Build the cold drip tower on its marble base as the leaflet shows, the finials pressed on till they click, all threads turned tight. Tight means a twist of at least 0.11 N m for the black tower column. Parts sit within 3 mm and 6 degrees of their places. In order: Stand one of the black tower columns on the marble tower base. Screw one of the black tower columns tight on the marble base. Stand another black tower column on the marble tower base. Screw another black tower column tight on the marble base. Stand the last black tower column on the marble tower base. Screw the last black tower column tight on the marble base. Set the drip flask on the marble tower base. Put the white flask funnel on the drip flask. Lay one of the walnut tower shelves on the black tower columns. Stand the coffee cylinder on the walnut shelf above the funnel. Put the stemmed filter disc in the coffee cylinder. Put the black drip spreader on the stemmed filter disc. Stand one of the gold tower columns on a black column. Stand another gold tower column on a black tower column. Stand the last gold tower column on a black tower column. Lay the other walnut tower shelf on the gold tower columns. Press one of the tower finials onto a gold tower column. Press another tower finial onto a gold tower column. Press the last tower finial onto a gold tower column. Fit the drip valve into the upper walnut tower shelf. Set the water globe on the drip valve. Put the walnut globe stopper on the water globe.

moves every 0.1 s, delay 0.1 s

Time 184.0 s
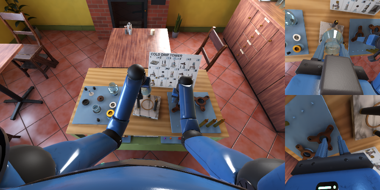C557 R554697359500600500404500529035e550645280 L497656361515593533597492479048e458645281 E503557

L511545509486500506500
L506543510485500508500
L504543509485500508500
L503543508486500507500
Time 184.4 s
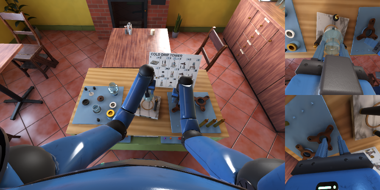C557 R554697359500600500404500529035e550645280 L502676366505599511598497480048e464639289 E503557

L501544505492500504500
L500544502497500502500
L499537499
L499526499
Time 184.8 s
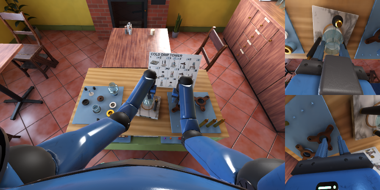C557 R554697359500600500404500529035e550645279 L503697367499600500598501481048e467633296 E503557

L498514499
hold
hold
L500499500
hold
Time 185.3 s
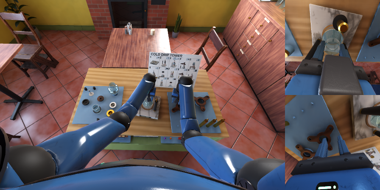C557 R554697359500600500404500529035e550645280 L503701367499600500598501481048e467633296 E503557

L500501500
L500503500
L500503500
L500503500
L500503500
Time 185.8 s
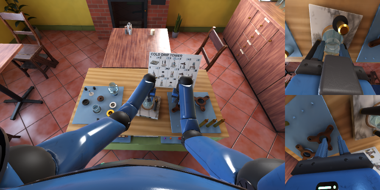C557 R554697359500600500404500529035e550645280 L503703368499600500598501481048e468633297 E503557

L500503499501500499500
L499503499
L499503499500500500500
L500503500
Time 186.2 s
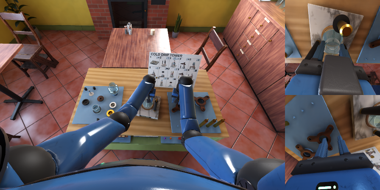C557 R554697359500600500404500529035e550645280 L503704367500600501598500481048e467633296 E503557

L501503500
hold
hold
hold
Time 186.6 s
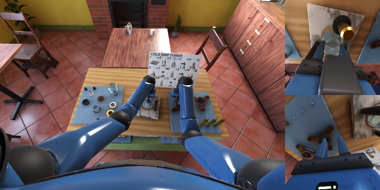C557 R554697359500600500404500529035e550645280 L503705368500600501598500481048e468633297 E503557

L499500500500500500524
hold
hold
L500500499
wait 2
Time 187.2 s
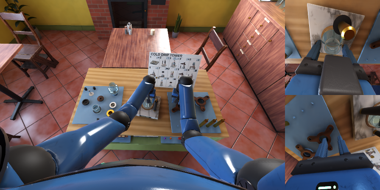C557 R554697359500600500404500529035e550645280 L503706367500600501598500481072e467633297 E503557

L500493500
L500481500
L498472501
L493467503
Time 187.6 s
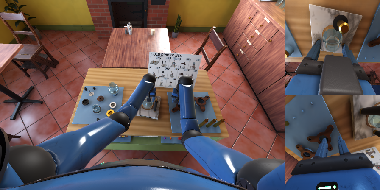C557 R554697359500600500404500529035e550645280 L503698368500600501598500481072e467634296 E503557

L485473508
L475488514
L466502518
L460511521
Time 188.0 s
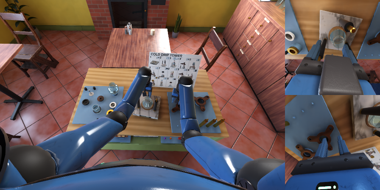C557 R554697359500600500404500529035e550645280 L494691372500600501598500481072e464633298 E503557

L457515519
L456516514
L455516507
L454516501500500500500
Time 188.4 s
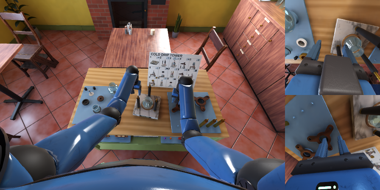C557 R554697359500600500404500529035e550645280 L475698379500600500598500480072e457632301 E503557

L453516494
L454515489
L455515485
L456514482
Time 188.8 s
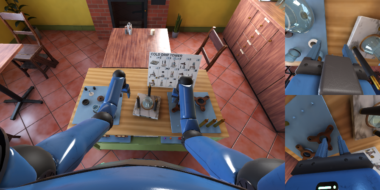C557 R554697359500600500404500529035e550645280 L454705376500600500598500480072e447637298 E503557

L458514481
L460514482
L469516486
L482519492
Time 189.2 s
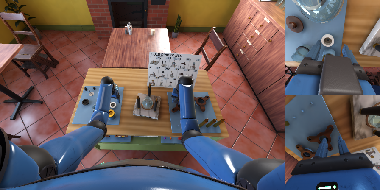C557 R554697359500600500404500529035e550645280 L436712368500600501598500481072e440642289 E503557

L492517496
hold
L500501500
hold
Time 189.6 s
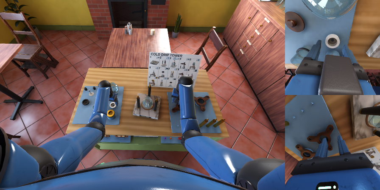C557 R554697359500600500404500529035e550645280 L433717366500600500598500481072e438643288 E503557

hold
L500509500
L500518500
L500519501
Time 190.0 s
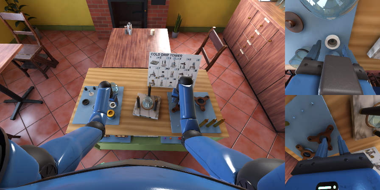C557 R554697359500600500404500529035e550645280 L433722367500600500598500481072e438642289 E503557

L501515500
L501508500500500501500
L500502500
hold
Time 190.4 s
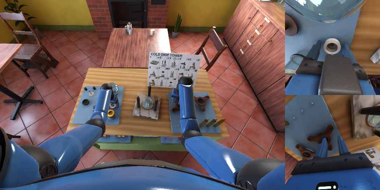C557 R554697359500600500404500529035e550645280 L433726367499600500598501481072e438641291 E503557

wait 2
L500500500500500500460
L500500500500500500460
L500499500500500500460
hold
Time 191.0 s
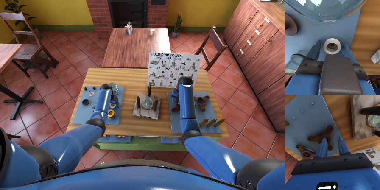C557 R554697359500600500404500529035e550645280 L433726366499600500598501481072e438641291 E503557

L500500499500500500460
L500500499500500500460
L500500500500500500490
L500500500500500500490
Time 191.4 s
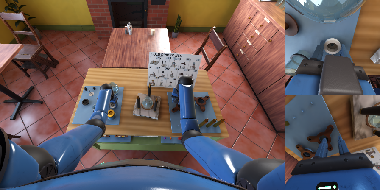C557 R554697359500600500404500529035e550645280 L433726367499600500598501481053e438641291 E503557

L500500500500500500490
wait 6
L501487500
L504473502
L514465506
L525464510
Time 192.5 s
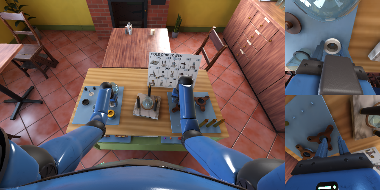C557 R554697359500600500404500529035e550645280 L434718367499600500598501481053e439642289 E503557

L535469515
L542476519
L545479520
L546479517
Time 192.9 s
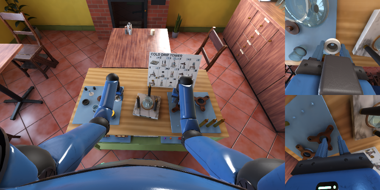C557 R554697359500600500404500529035e550645280 L448706374499600500598501481053e444639294 E503557

L546478512
L547476507
L547476501
L546476495
